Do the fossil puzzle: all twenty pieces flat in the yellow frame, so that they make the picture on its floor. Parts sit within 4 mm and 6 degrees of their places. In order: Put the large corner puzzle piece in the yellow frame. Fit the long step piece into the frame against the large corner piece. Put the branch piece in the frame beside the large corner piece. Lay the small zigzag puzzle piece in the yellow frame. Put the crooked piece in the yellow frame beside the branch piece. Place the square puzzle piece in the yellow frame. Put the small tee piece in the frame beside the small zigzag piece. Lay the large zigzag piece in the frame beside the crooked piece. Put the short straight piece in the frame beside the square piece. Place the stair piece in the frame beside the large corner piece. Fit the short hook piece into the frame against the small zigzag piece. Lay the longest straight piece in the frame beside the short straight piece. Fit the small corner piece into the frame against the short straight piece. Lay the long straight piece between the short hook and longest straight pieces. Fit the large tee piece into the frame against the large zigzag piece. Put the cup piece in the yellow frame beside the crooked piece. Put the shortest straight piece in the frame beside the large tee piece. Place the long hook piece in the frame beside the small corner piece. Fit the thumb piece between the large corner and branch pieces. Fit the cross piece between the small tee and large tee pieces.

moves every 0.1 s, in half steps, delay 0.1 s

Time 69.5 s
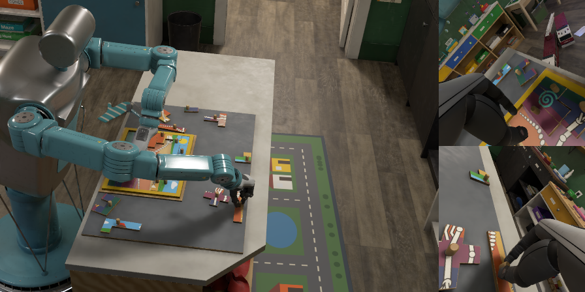C538 R531816576500600500578500563000t515536625i516559626m507543569e444757547 L455807605501600500516500599013t515473624i515434625m507456572e461762701

R500496500 L621500544500454500500m500500502e496492543
R500480502 L619500545500452500500e495494533
R494460503 L619500545500452500500e496494524
R471444511 L621500544500452498500e497494514
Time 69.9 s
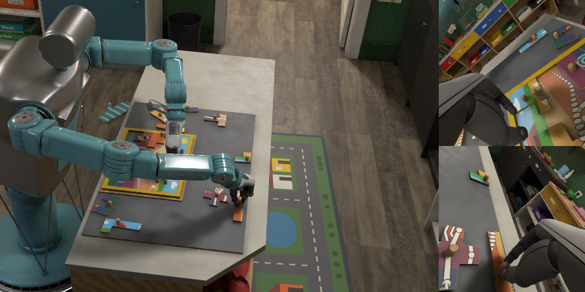C538 R531813576500600500578500563000t515536625i516559626m507543569e444754547 L480807614500600500482500598014t515473624i515433626m507456574e460761708

R446444521 L619500543500454498500e501496506
R417462532e454428436 L615498541500456498500e502494498
R395486540e448430443 L611500541500456500500e503496488
R380498546e447442449 L610500539500456500500e502496478
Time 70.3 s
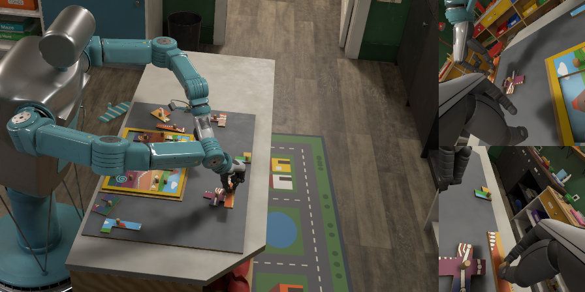C538 R517804581501600499578500563000t515536625i516559626m507543569e435739534 L505807623500600500450500587014t515473624i515433626m507456574e461760708

R374500551e451460455 L610500539500456500500e503496468
R373502553e456478460 L604502536500458498500e504496459
R375502552e464492461 L594502533502464498500
R375500553 L575508525502470498500
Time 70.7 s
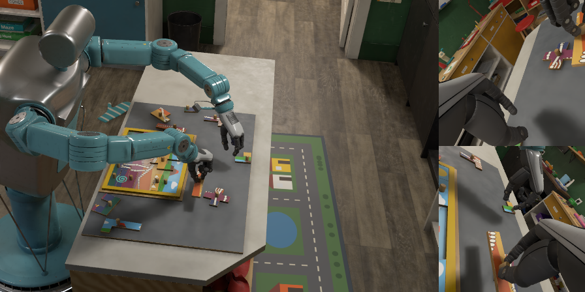C538 R491804592501600500578499563000t515536625i516559626m507543569e425733525 L528807632499600500426500567014t515473624i515433626m507456574e461759699

R376500550 L558516518500478498500
R386500547500498502500 L533520511500486498500
R398506542 L512524503
R423520530 L504520498
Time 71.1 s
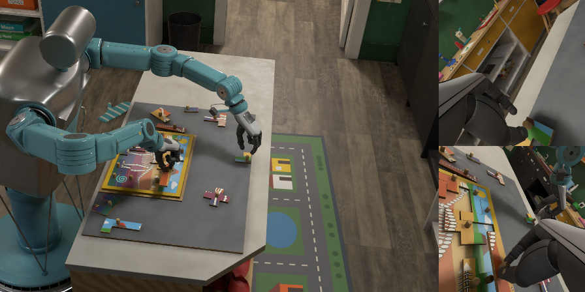C538 R467804602501600500577499564000t515536625i516559626m507543569e421732522 L538810635500600500417500556014t515473624i515433626m507456574e462761693

R448534521e515512505
R473536511
R490532505 L498500500
R498520500500500502500
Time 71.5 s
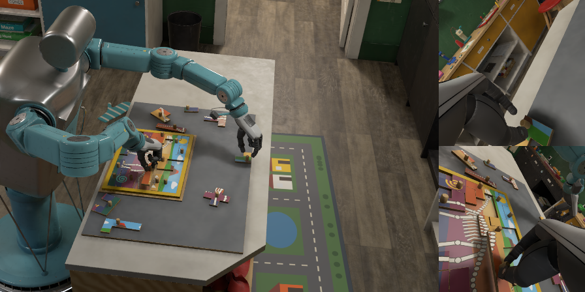C538 R457810606501600500577500564000t515536625i516559626m507543569e424736523 L539812635500600500417500556014t515473624i515433626m507456574e462762693

R500508500
hold
hold
R502502500502498498500 L502508500
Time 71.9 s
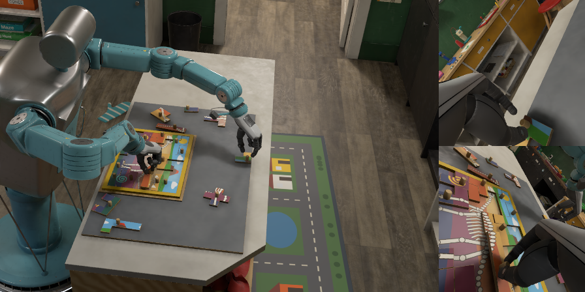C538 R457812606500600500577500564000t515536625i516559626m507543569e424736523 L538812635500600500417500556014t515473624i515433626m507456574e462762693

R502502502502498496500 L504514500t500497500i500503500
R500504502 L502518498t500495500i500506500
R500504500 L502518500
R500506500 L500514502t500496500i501506500
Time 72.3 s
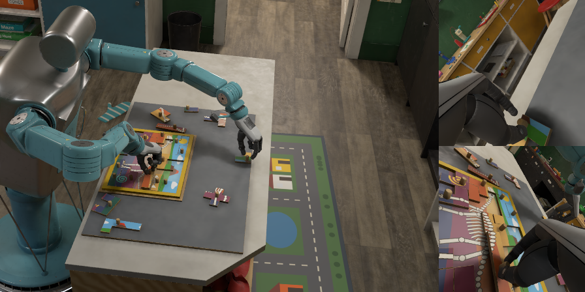C538 R457813606502600500577499564000t515536625i516559626m507543569e425738523 L539815635500600500417500556007t515469624i515438626m507456574e461764692

R500506500 L500508500t500496500i501506500
R500508500 Lt500496500i501506500
R500508500 Lt500496500i501506500
R500508500 Lt500498500i500503499
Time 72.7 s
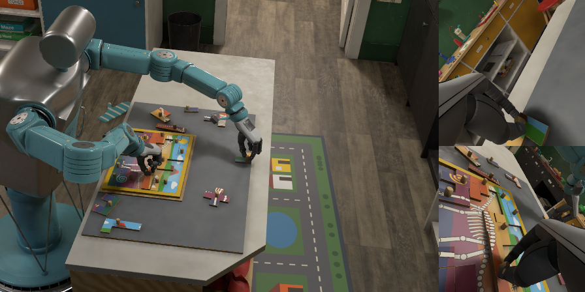C538 R457814606502600501577498564000t515536625i516559626m507543569e425739523 L539816635500600500417500556002t515467625i516443626m507456574e461764692

R502506500 Lt501497499i501505498m500501498
Lm500500497
Li501504498
Lt500496499m500500497
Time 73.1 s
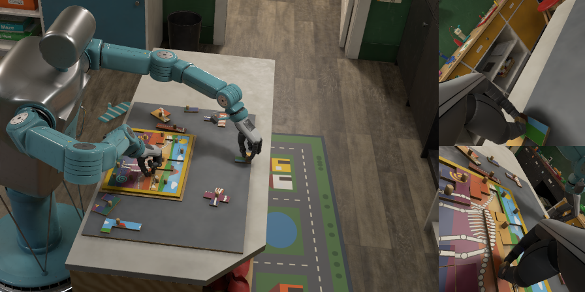C538 R457815606502600501576498564000t515536625i516559626m507543569e425740523 L539816635500600500417500556002t515467625i516444626m507456572e461764692

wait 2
R502502500t501504499i500496499 Li500503499m500500498
Rt500501500i500499500
Rt500499500i500501500
R500498500t500499500i500501500 L500496500
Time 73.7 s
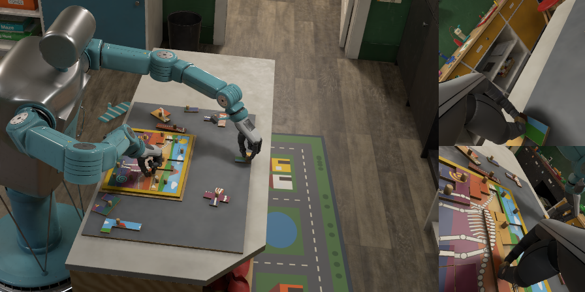C538 R457815606502600501577498564002t515535625i516559626m507543568e425740523 L539816635500600500417500556002t515466624i516443625m507456568e461764692

R500480500t500498500i500502500 L500482500
R500458500t500498500i500503500 L496462498500498500500
R500434496t500495500i499505500m500500501 L479446492500486500500e500460522
R501422486500498500500t500493499i499507499m500500502 L456446486500472500500e501454534
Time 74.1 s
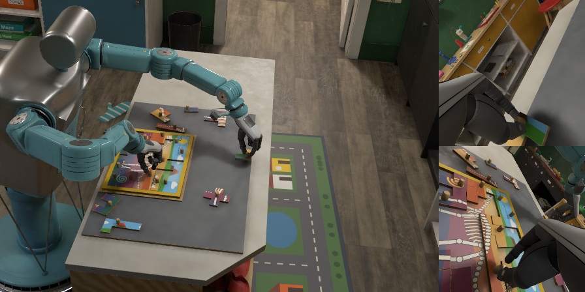C538 R458807606502600501577498564006t515532625i516562626m507543569e422734522 L537809634500600500415500553002t515467624i516443625m507456568e462760694

R502432458500494500500i500505499m500499503e436476460 L432462479500456502500e499464534
R505452427500490502500t500497499m500499503e422514439 L417484472500444502500
R507470403500488502500t500499500m500500502 L404494463500434500500
R507484387500486500500m500500502e405560435 L392496460500426500500
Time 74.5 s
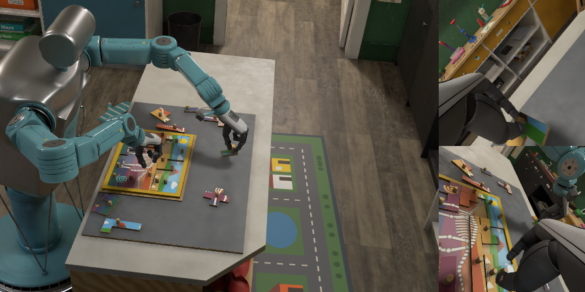C538 R458796592501600501573498569013t515527624i516567625m507543572e406734512 L521804629500600500401500517002t515467624i516443625m507456568e461753698

R508496377498484500500m500501502e408570445 L383498459500420500500
R508502375498482502500 L381500457500420500500
R507502383498484502500 L381502457500420502500
R506502395498486500500 L383502459500422502500
